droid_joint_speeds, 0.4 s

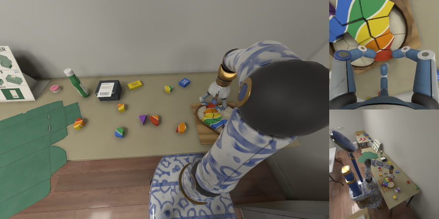R joints -11 2 -32 117 1 62 -49, 387 -121 42, -1 0 -100, 89 46 -1, 40, tips 0 -28 132, 24 14 132, -24 14 133. Torso joints 243. Base. Camera 13 146 535, 59 -4 -81, -6 -100 0

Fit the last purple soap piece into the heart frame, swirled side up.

[-0.24, -0.28, 0.30, 0.05, -0.13, 0.20, 1.28, 0.72, 0.000, 0.003, 0.000, 0.000, 0.000, 0.000, 0.000, 0.000, 0.000, 0.000, 0.000, 0.000, 0.000]
